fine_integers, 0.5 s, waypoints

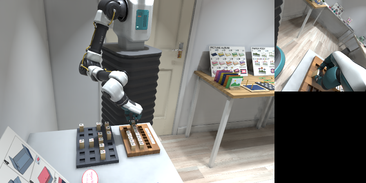R 367 -227 38, 2 4 -100, 36 93 5, 3, tips 15 34 124, 16 58 125, 7 45 63, -10 42 56, -22 41 51. Base. Camera 1031 -716 578, -73 55 -41, 57 82 7
36665,-22744,3764,5793,30763,698,306,1503,3356,12363,1600,5835,12515,668,4489,6253,-996,4246,5600,-2184,4147,5068,0,0,0

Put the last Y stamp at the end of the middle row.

36631,-22774,2692,5759,30769,685,0,1607,3806,12213,1649,5385,12365,665,4488,6240,-1008,4270,5594,-2147,4148,5058,-18,41,8
